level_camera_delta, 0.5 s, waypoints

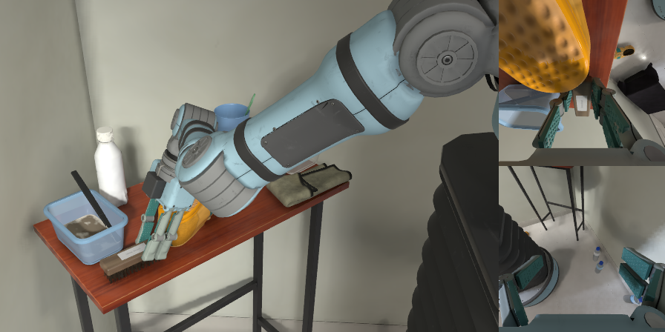R 729 632 854, -71 63 33, 45 4 89, 120. L -171 619 774, -37 91 -18, 61 9 -79, 32. Camera 660, 0 51 86, 100 0 0

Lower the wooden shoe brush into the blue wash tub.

R500501500 L490436488491509502468
